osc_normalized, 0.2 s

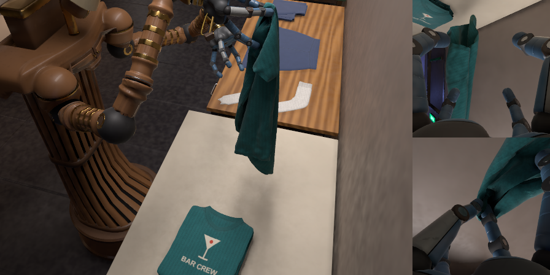R 788 -105 1670, 97 16 -17, -16 99 0, 0, tips 0 -8 182, 116 0 177, 4 6 182, -116 0 177. L 653 212 1250, 57 -59 -57, 21 78 -59, 140, tips 0 80 179, 79 0 179, 0 -80 179, -80 0 179. Base. Camera 888 -1068 2131, -19 67 -72, 96 28 0

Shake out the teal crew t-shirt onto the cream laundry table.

[-0.002, -0.003, -0.002, 0.000, 0.000, 0.000, 1.00, 0.000, 0.000, 0.000, 0.000, 0.000, 0.000, 0.000, 0.000, 0.000, 0.000, 0.000, 0.000, -0.002, -0.002, 0.001, 0.000, 0.000, 0.000, -0.44, 0.000, 0.000, 0.000, 0.000, 0.000, 0.000, 0.000, 0.000, 0.000, 0.000, 0.000, 0.000, 0.000, 0.000, 0.000]
